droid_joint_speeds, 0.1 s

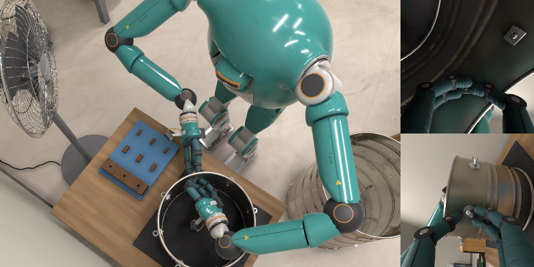R joints 69 37 -82 121 141 44 78, 413 141 140, 56 83 -5, 15 -16 -97, 20, tips 0 -18 145, 12 21 147, -12 16 146. L joints 76 76 -74 92 -20 67 -70, 436 158 134, -29 -88 -37, 46 -47 75, 2, tips 0 11 129, 12 -1 128, -12 -16 131. Torso joints 421. Base. Camera 644 344 1253, -27 -24 -93, -74 68 4

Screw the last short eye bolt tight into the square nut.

[0.00, 0.00, 0.00, 0.00, 0.00, 0.00, 0.00, 0.82, 0.000, 0.000, 0.000, 0.000, 0.000, 0.000, 0.000, 0.000, 0.000, 0.00, 0.00, 0.00, 0.00, 0.00, 0.00, 0.00, 1.00, 0.000, 0.000, 0.000, 0.000, 0.000, 0.000, 0.000, 0.000, 0.000, 0.000, 0.000, 0.000, 0.00]
